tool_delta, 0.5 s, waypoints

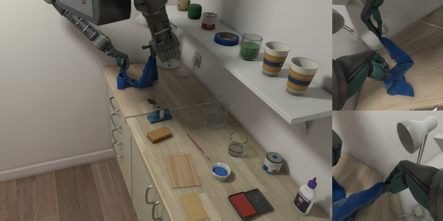R -36 765 1671, 3 95 30, -21 -29 93, 0, tips 15 39 125, 20 51 126, 3 49 126, -12 47 122. L -213 837 1608, 8 100 4, -85 8 -53, 0, tips 17 -47 123, 21 -64 124, 4 -52 126, -13 -53 121. Base. Camera 958, 3 57 82, 100 -6 0

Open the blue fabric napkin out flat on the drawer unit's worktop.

R490493523495503522500t501515495i500491497m501496498r500501500 L500500500500500500500t498499500i500500500m500503499r500500500 B500500500
